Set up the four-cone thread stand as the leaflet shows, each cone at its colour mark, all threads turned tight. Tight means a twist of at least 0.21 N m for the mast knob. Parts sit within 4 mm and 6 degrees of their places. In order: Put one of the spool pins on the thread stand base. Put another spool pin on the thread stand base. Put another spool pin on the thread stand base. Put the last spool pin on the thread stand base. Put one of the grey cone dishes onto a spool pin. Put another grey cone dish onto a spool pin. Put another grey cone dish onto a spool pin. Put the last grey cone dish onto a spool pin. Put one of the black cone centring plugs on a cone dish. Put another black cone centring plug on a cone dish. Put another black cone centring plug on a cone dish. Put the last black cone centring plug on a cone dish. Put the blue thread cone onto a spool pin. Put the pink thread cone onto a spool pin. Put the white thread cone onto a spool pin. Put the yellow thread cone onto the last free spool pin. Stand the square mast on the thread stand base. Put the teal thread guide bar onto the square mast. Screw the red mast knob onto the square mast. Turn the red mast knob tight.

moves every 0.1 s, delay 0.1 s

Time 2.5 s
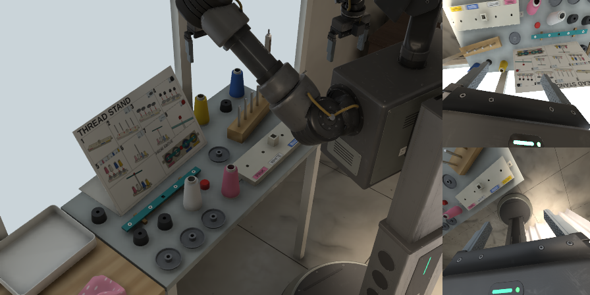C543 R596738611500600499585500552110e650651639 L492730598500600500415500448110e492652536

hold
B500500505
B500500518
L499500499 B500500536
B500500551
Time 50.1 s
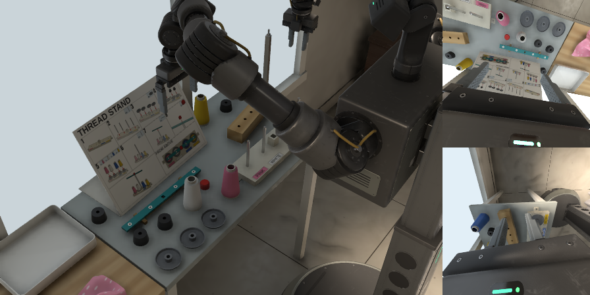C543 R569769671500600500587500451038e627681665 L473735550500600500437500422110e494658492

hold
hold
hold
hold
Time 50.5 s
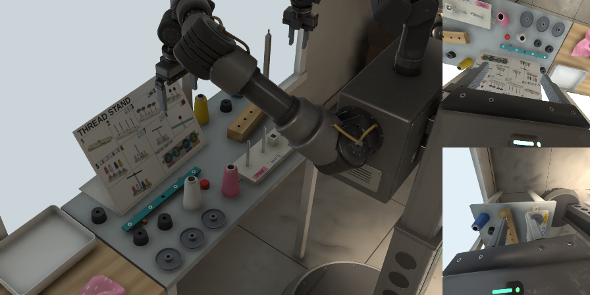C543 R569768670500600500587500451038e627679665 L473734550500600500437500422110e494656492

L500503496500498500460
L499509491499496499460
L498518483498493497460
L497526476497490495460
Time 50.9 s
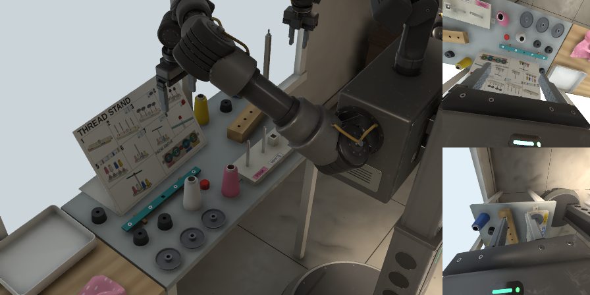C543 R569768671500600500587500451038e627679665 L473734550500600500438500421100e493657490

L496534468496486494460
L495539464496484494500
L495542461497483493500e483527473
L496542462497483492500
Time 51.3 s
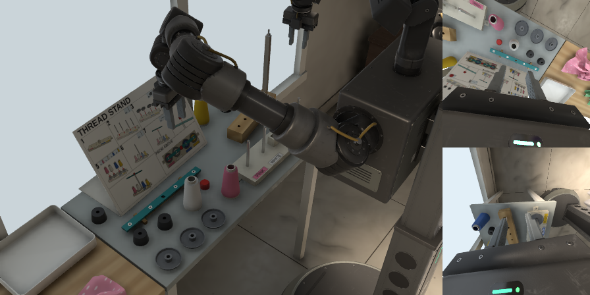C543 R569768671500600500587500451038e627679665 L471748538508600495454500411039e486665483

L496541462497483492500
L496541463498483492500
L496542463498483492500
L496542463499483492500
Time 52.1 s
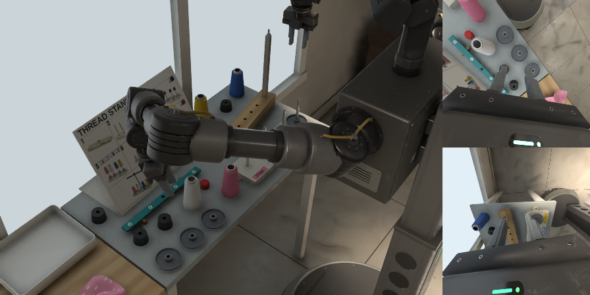C543 R569768670500600500587500451038e627679665 L468781508532595500499500400039e477690460

L495541464501483493500
L495540465501483493500
L496539470501485494500e503531480
L497537476501488495500e502531486
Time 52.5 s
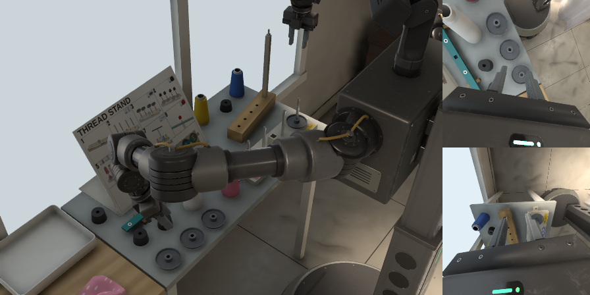C543 R569768670500600500587500451038e627679665 L466797494541591509523500403039e478705449

L497532485501493497500e501528494
L498526492501496499500
L500517497
L501510499
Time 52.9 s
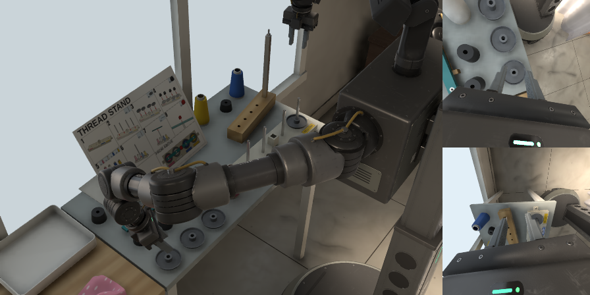C543 R569768670500600500587500451038e627679665 L465811487544588516534500406039e478716446

L500504500500500500500
hold
hold
hold
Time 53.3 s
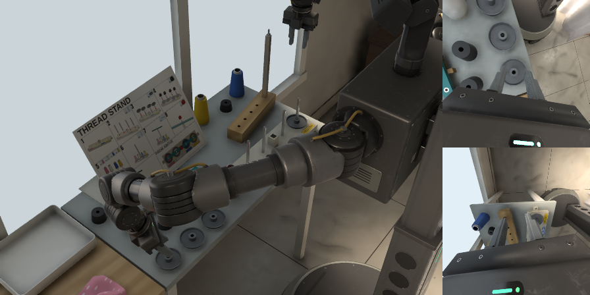C543 R569768670500600500587500451038e627679665 L465813486544588516535500406039e478717446

L501504501
L501510501
L501519501e499514505
L500524501e498518507
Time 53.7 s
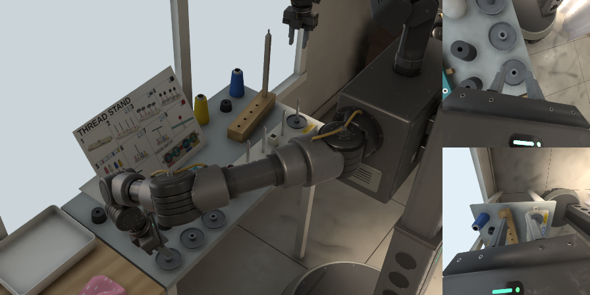C543 R569768670500600500587500451038e627679665 L465815487544588516534500406039e478718447

L500524501
L500519500
L500512500
L500507500500500501476
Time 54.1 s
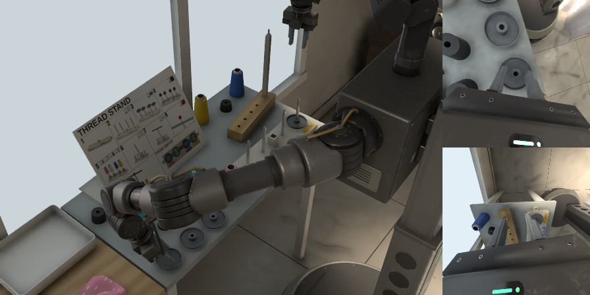C543 R569768670500600500587500451038e627679665 L465824487544588516534500406039e478724449

hold
L500501500500500500500
hold
L500499500
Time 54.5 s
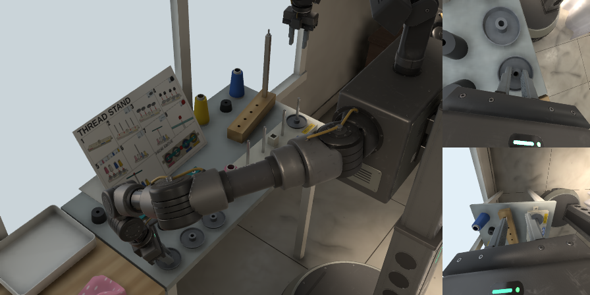C543 R569768670500600500587500451038e627679665 L465826487544588516534500406021e478725450

L500494500500500500493
L501485500500500500504
L503472502500502500500
L505461507500504500500
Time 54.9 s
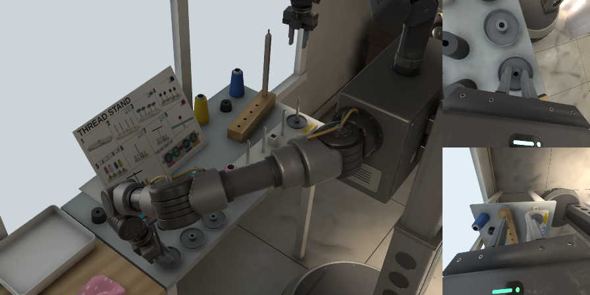C543 R569768670500600500587500451038e627679665 L465823487544588516534500406020e478724449

L510459514500507500500
L515462521500510499500
L522471531500515499500
L527479538500519499500e491486528
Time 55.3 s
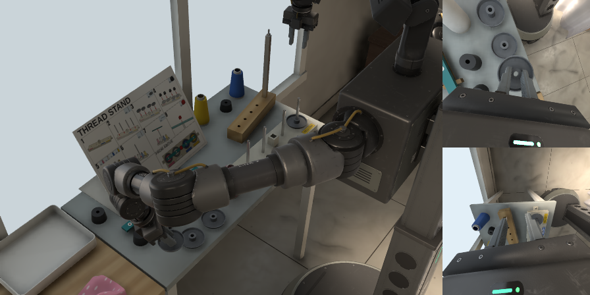C543 R569768670500600500587500451038e627679665 L469808492545589512526500404021e478717447

L530483542500521500500e491484536
L531485544500522500500e489485541
L532485544500522500500e493489547
L532486544500522499500e494487552
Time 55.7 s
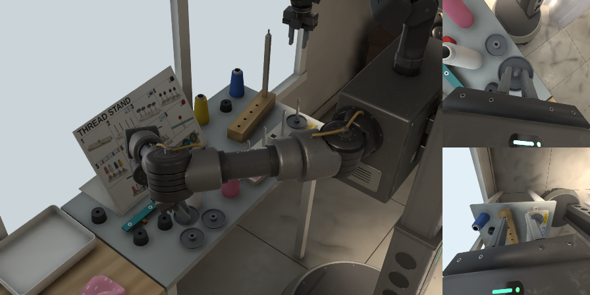C543 R569768670500600500587500451038e627679665 L478802505546589501503500400021e474711460

L531485545500522499500e497481558
L531486545500522500500e500482559
L531485544500522500500
L531486544500522500500
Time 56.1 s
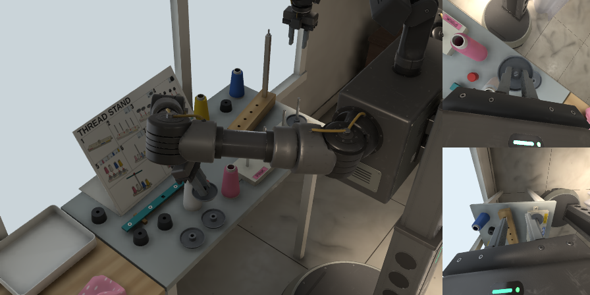C543 R569768670500600500587500451038e627679665 L492795525544588485469500405021e473705482

L530486545500522500500e515480566
L530486545500522500500e521478568
L529485544500522500500e525480564
L529486543500521499500e528486560
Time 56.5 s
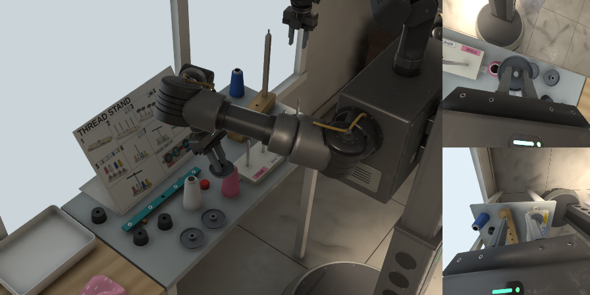C543 R569768670500600500587500451038e627679665 L504790543538588472441499419021e478698507

L525488538500519499500
L521490532501516500500
L515497522501511500500
L510504514500507500500
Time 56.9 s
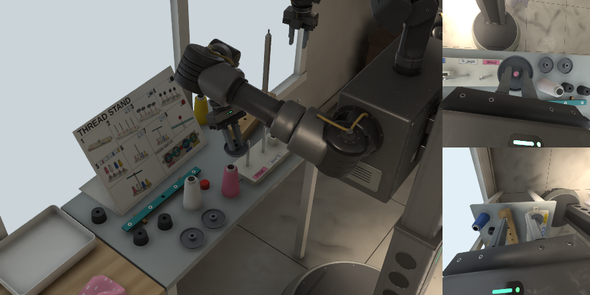C543 R569768671500600500587500451038e627679665 L514785559529588463422500438021e490693529

L504508506
L501507502
L499504500
hold
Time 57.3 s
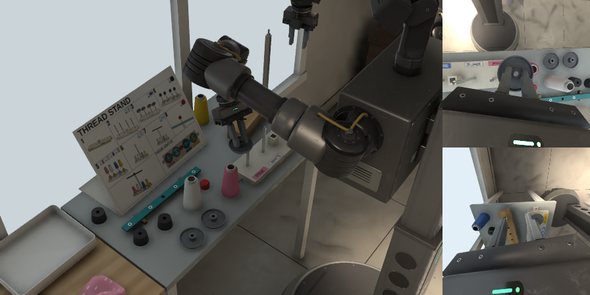C543 R569768671500600500587500451038e627679665 L517787562527588461418500443021e493694534

L500500500
hold
hold
L503500506
L507501514
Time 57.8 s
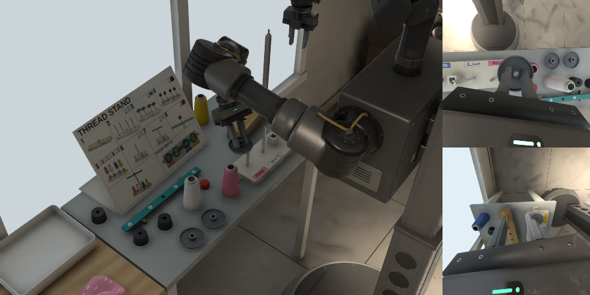C543 R569768671500600500587500451038e627679665 L517787562527588461418500442021e493695534

L513501523
L515502529
L514504527
L510508519
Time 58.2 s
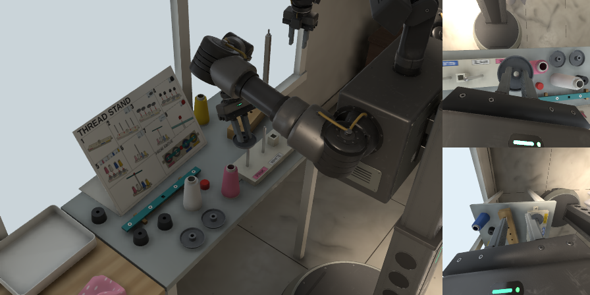C543 R569768670500600500587500451038e627679665 L520788569527588461418500442021e499696542

L505511509
L501512503
L500513500e501506502
L500514500
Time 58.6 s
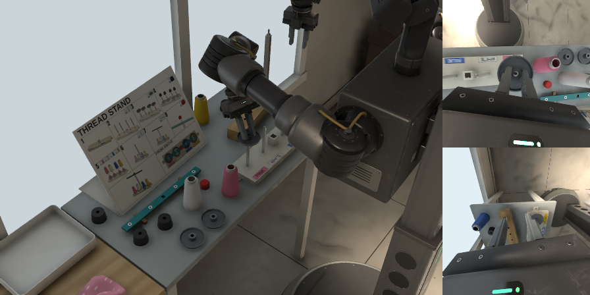C543 R569768671500600500587500451038e627679665 L524792576527588461418500442021e503700547

L500519500
L500526500
L499533500
L499536500
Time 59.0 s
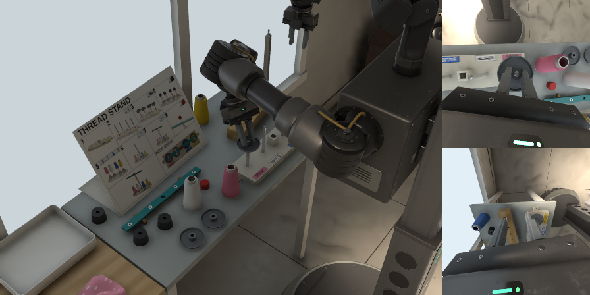C543 R569768671500600500587500451038e627679665 L524799576527588461418500442021e503705548

L500537500
L501536500
L500530500
L500523500
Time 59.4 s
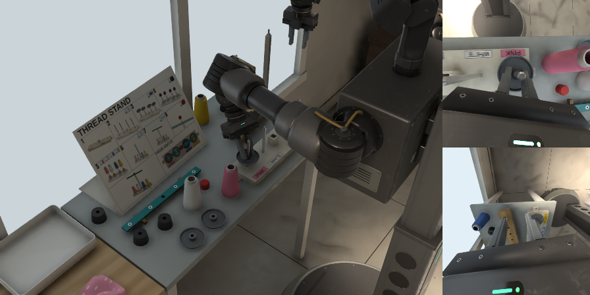C543 R569768671500600500587500451038e627679665 L524812576527588461418500442021e505716550

L500515499
L500509499
L500504500
hold
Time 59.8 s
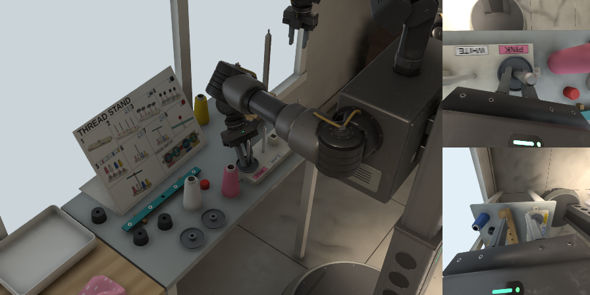C543 R569768670500600500587500451038e627679665 L524820576527588461418500442021e507721551

hold
hold
L500504500501500500517
hold
hold
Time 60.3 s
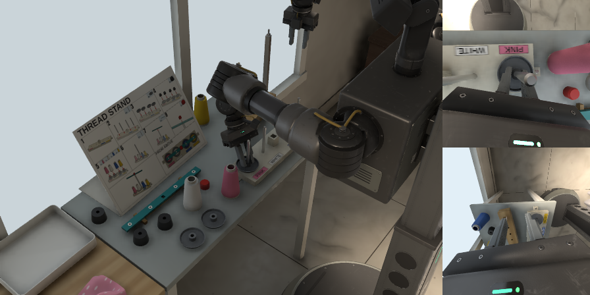C543 R569768670500600500587500451038e627679665 L524820576527588461418500442021e507722551

hold
L499499499
L499492499e498489500
L499478499
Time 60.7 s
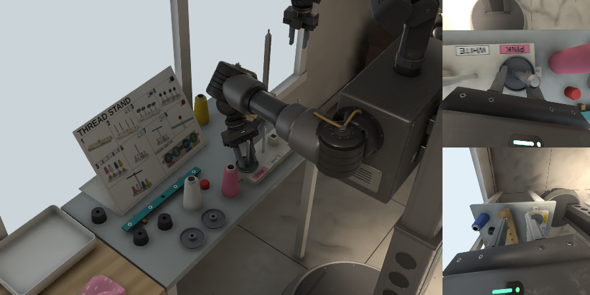C543 R569768671500600500587500451038e627679665 L524821576527588462418500442037e507722551

L500461499500501500500
L501450495500502500500
L501445490500504500500
L501448482500507500500
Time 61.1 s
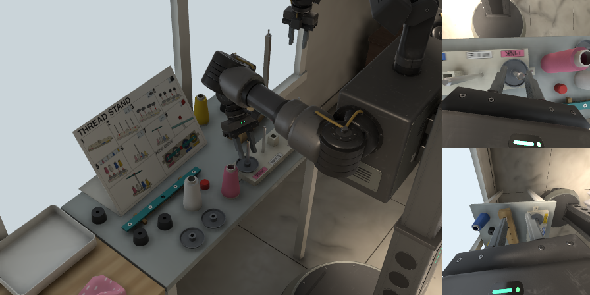C543 R569768671500600500587500451038e627679665 L524808575526589462418500443038e504711549

L502458473499511500500e490462483
L500468463499517500500e491466482
L497476453499523500500e489470479
L491485447499527499500e488475477
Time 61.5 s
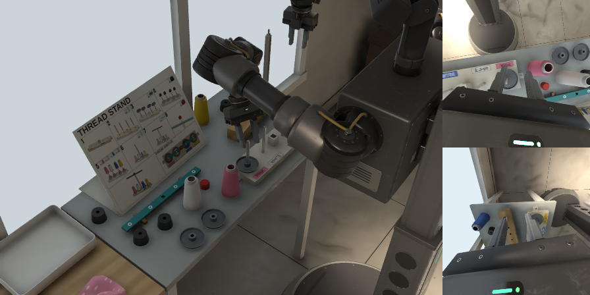C543 R569768671500600500587500451038e627679665 L524790565520589459410500456038e499695542

L483495444499529499500e488480477
L474504447499530500500e488488479
L468511450499531500500e488495481
L464517454499531500500
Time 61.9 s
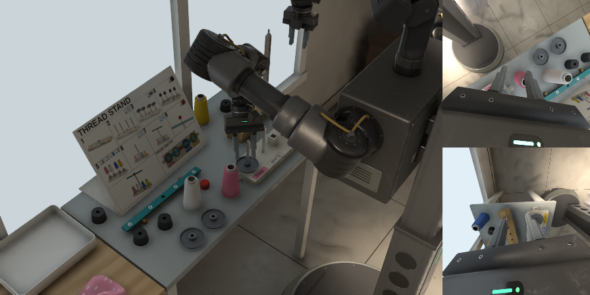C543 R569768670500600500587500451038e627679665 L518787545503589454400500493038e494687533

L461521457499531500500
L460524459500530500500
L459525459500529501500
L460525460500529501500e482515474
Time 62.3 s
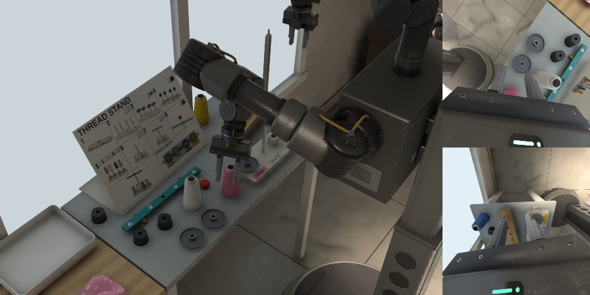C543 R569768671500600500587500451038e627679665 L505794529486588455405500530038e488690524

L460524461500529501500e482515470
L463523464500527500500
L468521468500524500500
L475518476500519501500e484521462
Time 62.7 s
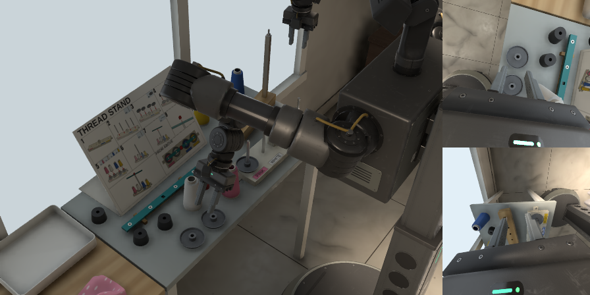C543 R569768671500600500587500451038e627679665 L487805512469588465427501568038e480696512

L483517484500513501500e487523467
L490515491500507501500e492518480
L496511497
L499507499500501500500
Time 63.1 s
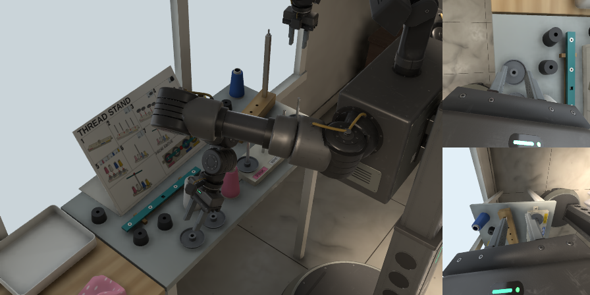C543 R569768670500600500587500451038e627679665 L480812504462588472442500581038e475704500

hold
hold
hold
L501504501
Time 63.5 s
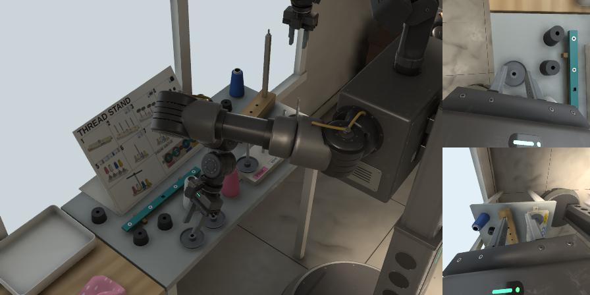C543 R569768671500600500587500451038e627679665 L479813504462588473442501582038e475706499

L501510501
L501519501
Re500501500 L500524501e499525499
L500524500e499528495
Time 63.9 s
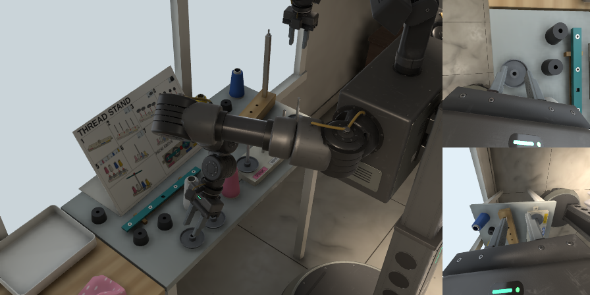C543 R569768670500600500587500451038e627679665 L480816504462588473442501582038e475709500

L500519500e498522494
L500512500501500501500
L501507500501500501477
hold
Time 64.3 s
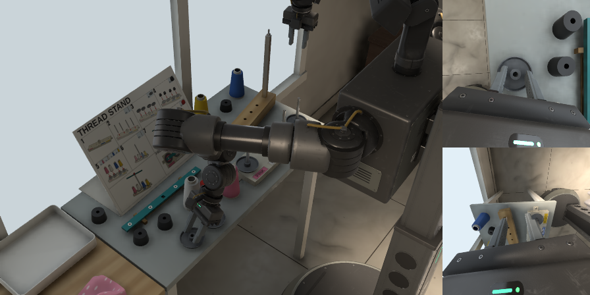C543 R569768670500600500587500451038e627679665 L479825505462588473442500582038e475718499

hold
L500500499
hold
hold
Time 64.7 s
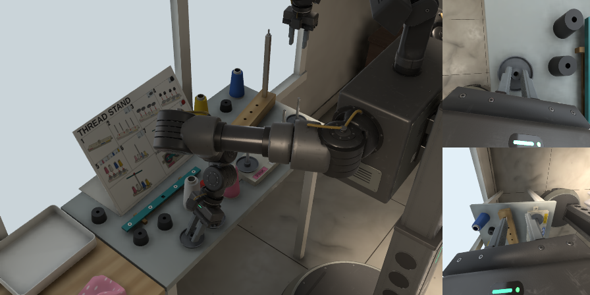C543 R569768671500600500587500451038e627679665 L480826505461588473442499582020e475719499

L500499500500500500494
L500494500
L500486500
L500472500
L501459502500501500500
